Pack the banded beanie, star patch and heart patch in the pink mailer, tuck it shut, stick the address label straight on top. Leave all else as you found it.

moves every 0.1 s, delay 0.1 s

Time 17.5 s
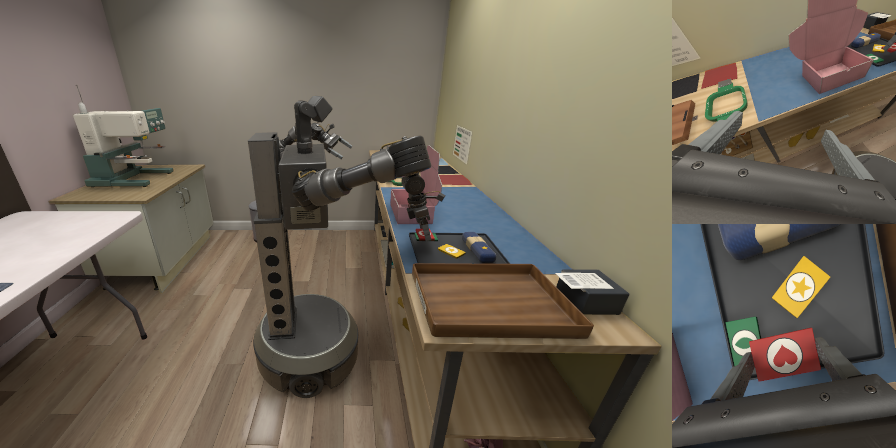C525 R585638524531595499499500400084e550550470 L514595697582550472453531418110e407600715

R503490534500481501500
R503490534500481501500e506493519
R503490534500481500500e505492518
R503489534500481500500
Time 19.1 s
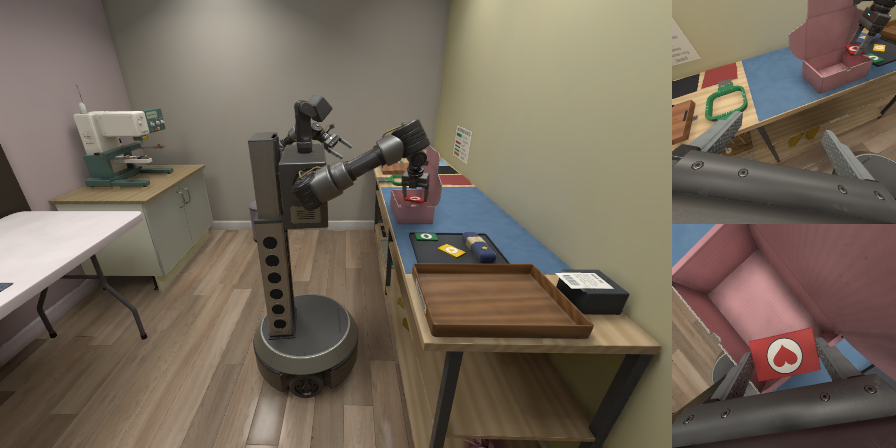C525 R588625589513596527590500457084e559545510 L514595698582550472453531418110e407600715

R503500546500481500500
R503501545500482500500
R503506542500483500500
R502512534500486500500
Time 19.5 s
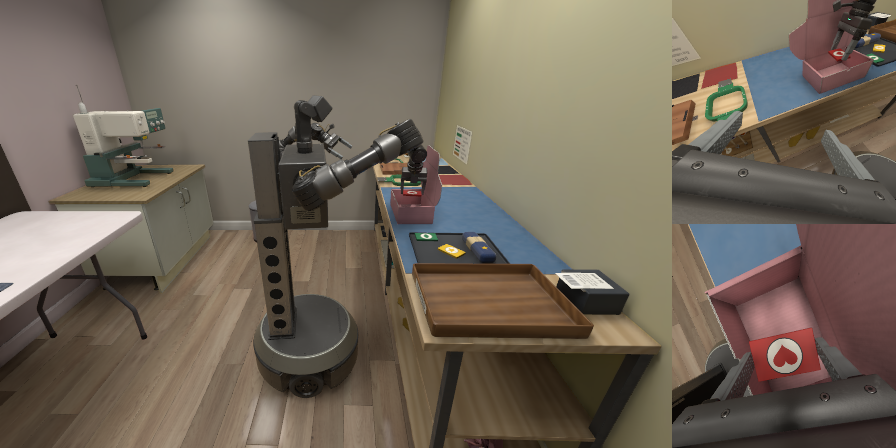C525 R588626608504596528599500483084e558547530 L514595698582550472453531418110e407600715

R502523524501490499500
R501533515501494499500
R501539506
R500540501500499500500
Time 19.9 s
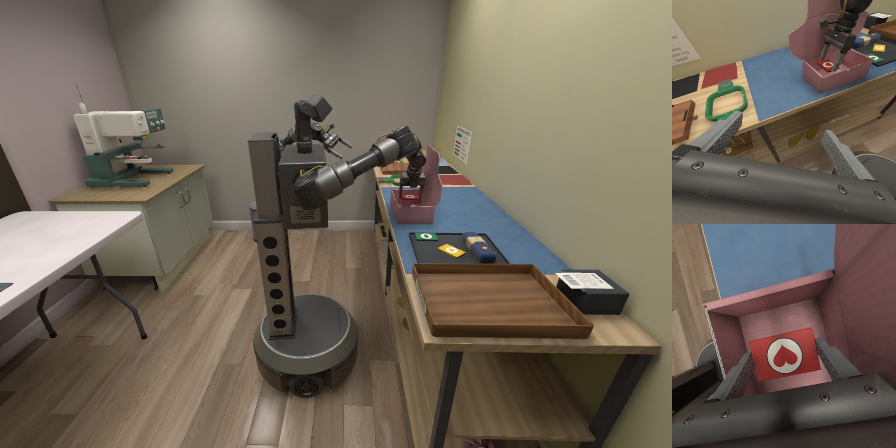C525 R589637618501596529600500497084e558554542 L514595698582550472453531418110e407600715

R500533500
R500523500
R500513499
R500506499500500500509
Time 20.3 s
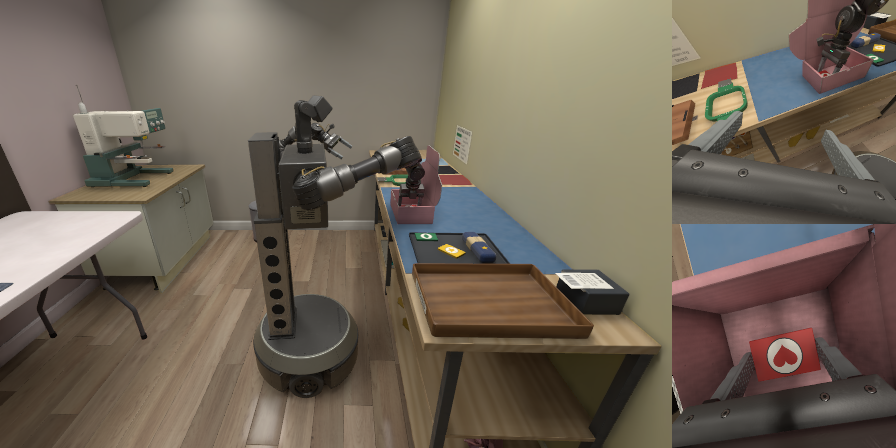C525 R589650618501596529600500497084e561563543 L514595698582550472453531418110e407600715

hold
R499501500
hold
R500500500
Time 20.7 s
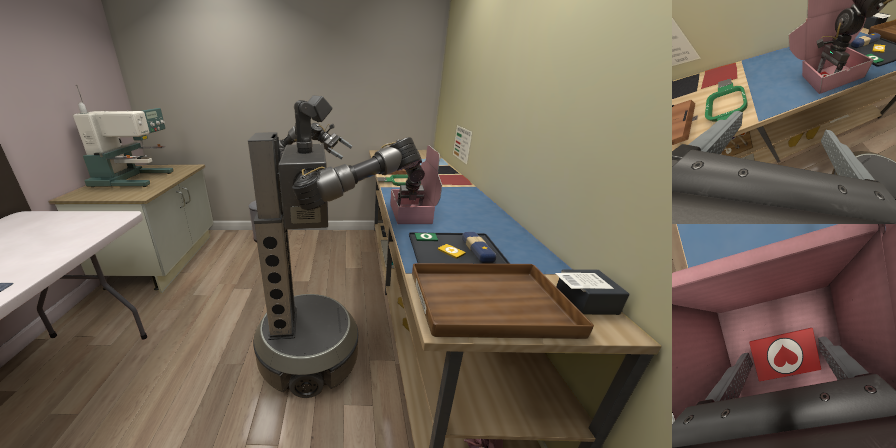C525 R589651618501596529600500497093e562564543 L514595698582550472453531418110e407600715

hold
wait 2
R500494500
R500487500
R500476500
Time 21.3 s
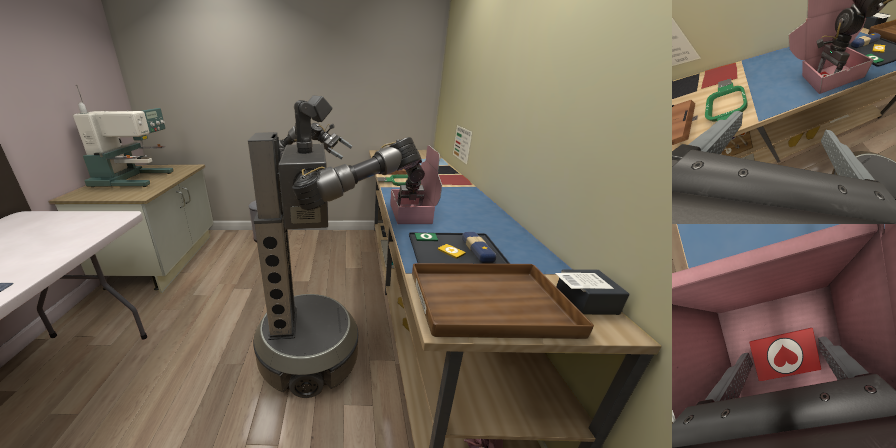C525 R589649618501596529600500497093e561563543 L514595698582550472453531418110e407600715

R500466499
R499457496500501500500
R499455492500502500512
R499463483501503500500
